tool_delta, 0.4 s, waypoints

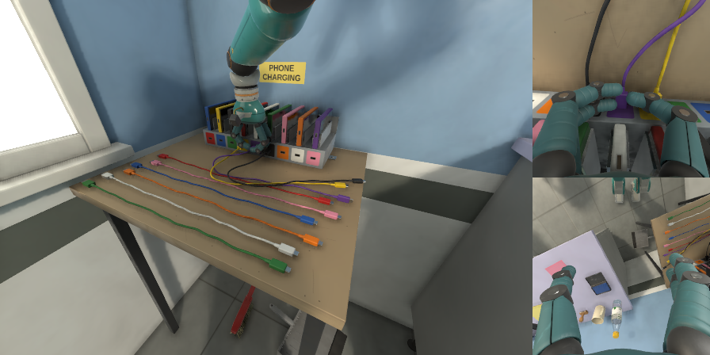R 245 -192 19, 0 100 0, -70 0 72, 126, tips 0 -75 146, 12 74 147, -12 74 147. L -40 230 538, 5 100 8, -90 1 43, 7, tips 0 15 129, 12 -6 130, -12 -13 130. Base. Head 46 31. Camera 255, 0 51 86, 100 0 0

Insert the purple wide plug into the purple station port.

R498501500500500500500 L500500501501500500511t500506501i500487501m500493500 B500500500 E499500
